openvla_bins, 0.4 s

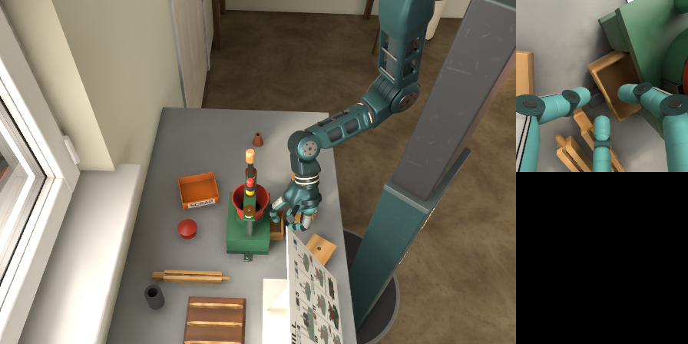R 80 129 1159, -29 60 74, -54 -75 40, 33, tips 0 -23 152, 24 14 153, -21 12 153. Base. Camera 1042, 3 -63 -78

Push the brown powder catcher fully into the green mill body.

134 129 126 141 101 91 53 128 128 128 124 126 128 128 128 128 128 128 128
